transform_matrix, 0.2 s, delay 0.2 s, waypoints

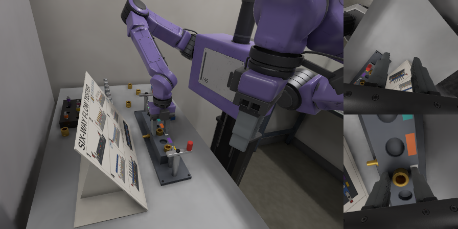R 341 -44 67, 0 1 -100, -97 22 0, 40. L 399 331 330, 0 0 -100, 95 31 0, 41. Base. Camera 678 482 534, -50 -69 -53, -84 54 10
right matrix: -0.224 -0.975 0.004 0.341 -0.975 0.224 0.005 -0.044 -0.006 -0.002 -1.000 0.067; gripper: 0.040
left matrix: -0.311 0.950 0.003 0.399 0.950 0.311 -0.004 0.331 -0.005 0.002 -1.000 0.330; gripper: 0.041
base: 0.000 0.000 0.000

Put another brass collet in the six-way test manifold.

right matrix: -0.228 -0.974 0.004 0.341 -0.974 0.228 -0.005 -0.044 0.003 -0.005 -1.000 0.083
